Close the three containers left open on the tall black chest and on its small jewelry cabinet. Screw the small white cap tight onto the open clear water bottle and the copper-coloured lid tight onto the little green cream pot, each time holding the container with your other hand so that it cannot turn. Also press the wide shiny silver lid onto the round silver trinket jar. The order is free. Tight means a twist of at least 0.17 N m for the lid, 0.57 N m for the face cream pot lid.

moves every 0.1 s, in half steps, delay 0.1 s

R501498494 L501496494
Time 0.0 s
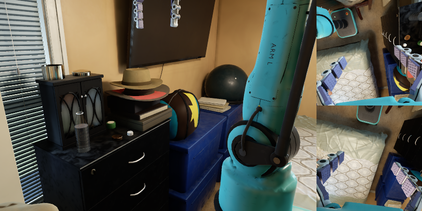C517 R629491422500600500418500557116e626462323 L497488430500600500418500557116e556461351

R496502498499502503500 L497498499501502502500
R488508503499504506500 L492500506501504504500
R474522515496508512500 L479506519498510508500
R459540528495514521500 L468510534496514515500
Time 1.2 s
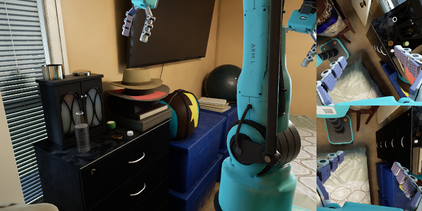C517 R601519442455589495445477580116e627467338 L473497456464593499447481583116e547461366

R410584564490530546500 L420524586494538538500
R410584564490530546500 L420524586493538539500
R410584564488530547500 L420524586494538538500
R410584564488530547500 L420524586494536538500
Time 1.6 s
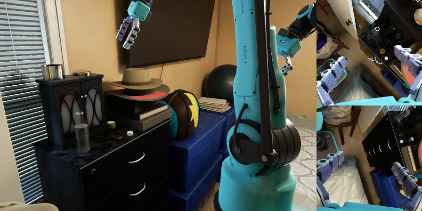C517 R586533453434575499466471590116e627471347 L460502471446584504470476593116e543463373

R410584564488530547500 L420524586494536538500
R410584564489530544500 L420524586494536538500
R410584564489530544500 L420524586494538538500
R410586564489530544500 L420524586494538538500
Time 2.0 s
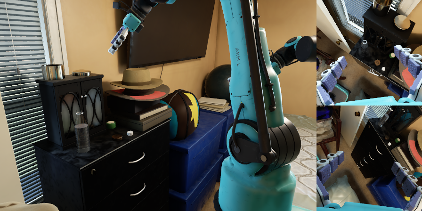C517 R571548464417556507489472595116e625479358 L447506486432572514495477597116e539465381

R410586564490530546500 L422524585494538538500
R412586563490530546500 L423524586494536538500
R413584564489530544500 L423524586494536538500
R413584564489530544500 L422522587494536538500
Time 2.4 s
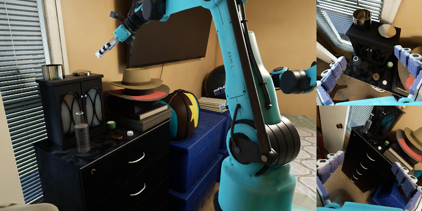C517 R556562475408534518511479597116e621491371 L434511501422558526519482596116e535469389

R411584565489530544500 L422522585493536536500
R411586565489530544500 L424522583493536536500
R418580561489528541500 L428522576494534533500
R428572554490526538500 L439518566494530531500
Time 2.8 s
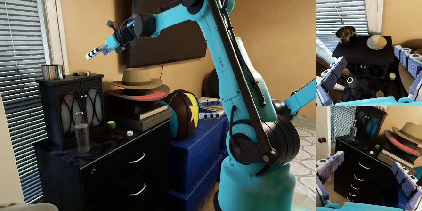C517 R542576486406513532531490595116e614509382 L422516515419543540541492591116e528475397

R443558541491522530500 L452512550497524524500
R459542528496516522500 L468506534498518518500
R474524515497512514500 L480502516
L492498506
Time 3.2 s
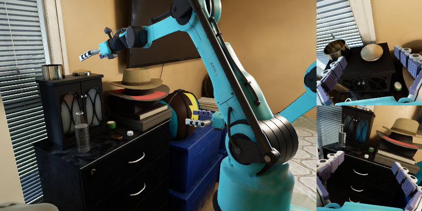C517 R534585493409501541541499591116e609523387 L415518523419535548551500586116e523480402

hold
hold
hold
hold
L499494496
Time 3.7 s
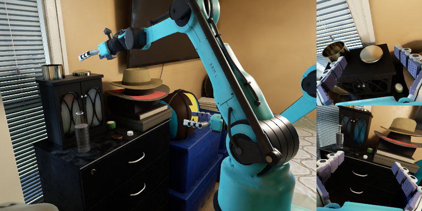C517 R533585493409500542542500591116e608524387 L415518524420534549552500586116e523480402

R501492497 L500492493
hold
L502492492
hold
hold
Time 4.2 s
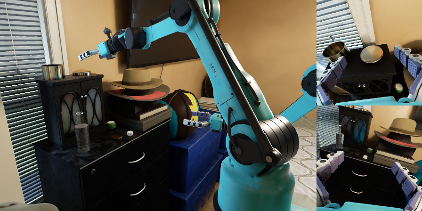C517 R533585493409500542542500591116e608523387 L415518523420534549552500586116e523480402

hold
L488504503
L475514512
R499496496 L450534527
L433550536
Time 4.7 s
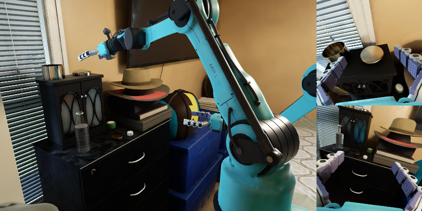C517 R533585493409500542542500591116e608523387 L413519525420534548552500586116e520483405

L427558538
L435558532501502502500
L457552522
L476544511
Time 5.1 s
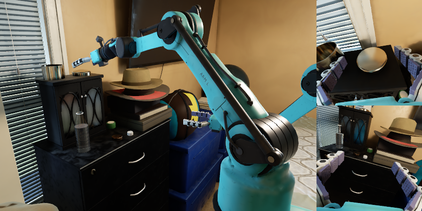C517 R533585493409500542542500591116e608523387 L401529531420534549552500586116e513494412

L488532503
L493522500
hold
L498504497
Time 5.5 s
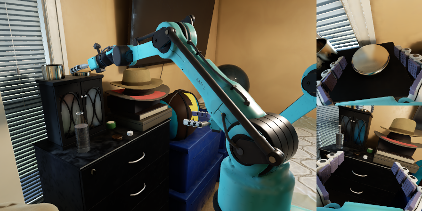C517 R533585493409500542542500591116e608523387 L399535533420534549552500585116e511498414

hold
hold
hold
hold
hold
